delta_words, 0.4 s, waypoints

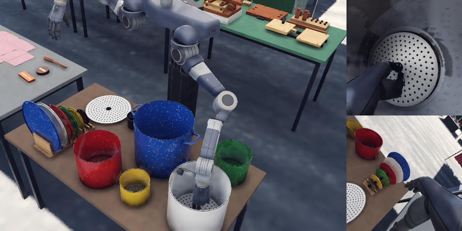R -544 824 1646, 4 99 14, -28 14 -95, 96, tips 15 -12 123, 21 106 124, 4 106 125, -13 107 122, -28 104 102. L 174 1288 952, 8 85 52, 9 -52 85, 27, tips 23 -76 100, 23 -117 119, 4 -119 123, -10 -38 59, -21 -37 54. Base. Camera 1345, 3 64 77, 100 -5 0

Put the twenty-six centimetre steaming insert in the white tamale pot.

R right 0 tipaway 0 L left 5 down 1 near 3 open 1t500499500i500499499m500500500r500499500l501500500 B500500500
